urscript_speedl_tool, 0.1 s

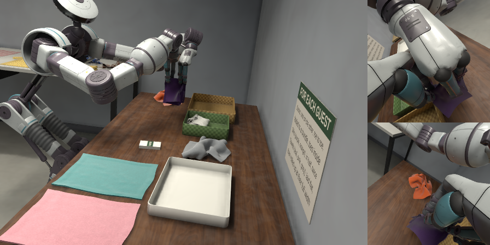R -47 401 1829, 0 100 -1, 15 1 99, 0, tips 18 45 154, 30 61 154, 6 65 154. L 29 401 1815, -1 100 1, 15 -1 99, 0, tips 21 -44 153, 30 -64 155, 6 -62 154. Base. Camera 1402, 3 33 94, 100 -9 0

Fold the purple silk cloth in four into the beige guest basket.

speedl(in_tool([-0.088, -0.004, -0.012, 0.00, 0.00, 0.00]), a=5) # right
rq_move(254) # right
set_thumb([0.000, 0.000, 0.000]) # right
set_index([0.000, 0.000, 0.000]) # right
set_middle([0.000, 0.000, 0.000]) # right
speedl(in_tool([-0.087, 0.004, -0.007, 0.00, 0.00, 0.00]), a=5) # left
rq_move(255) # left
set_thumb([0.000, 0.000, 0.000]) # left
set_index([0.000, 0.000, 0.000]) # left
set_middle([0.000, 0.000, 0.000]) # left
set_base([0.000, 0.000, 0.00])
